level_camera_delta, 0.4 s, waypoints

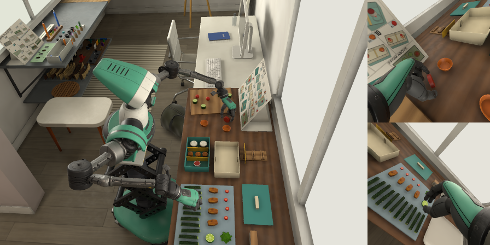R -49 1158 694, -1 100 0, 100 1 8, 13, tips 15 33 125, 24 61 125, 6 61 125, -10 40 66, -21 39 59. L 187 1325 1412, -19 95 -26, -80 1 60, 35, tips 15 -12 125, 15 -81 126, 6 -43 74, -10 -40 66, -21 -39 59. Base. Camera 2214, -5 69 72, 100 7 0

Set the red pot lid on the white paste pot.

R500500500500500500501t500500500i500500500m500500500r500500500l500500500 L496498497541500470501t500499500i500500500m500500500l500500499 B500500500
